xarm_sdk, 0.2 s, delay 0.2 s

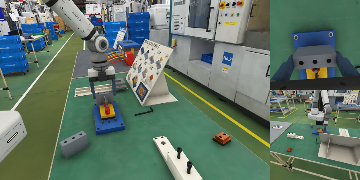R 428 373 84, 1 -1 -100, 96 29 0, 80. Base. Camera 598 -315 405, -4 91 -40, 100 2 -4
arm.set_servo_cartesian([428.1, 373.3, 84.4, 179.8, 0.9, 106.7])
arm.set_gripper_position(618)
base.move(0.0, 0.0, 0.0)

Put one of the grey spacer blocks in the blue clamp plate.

arm.set_servo_cartesian([427.5, 371.4, 82.5, 179.7, 0.2, 106.7])
arm.set_gripper_position(540)
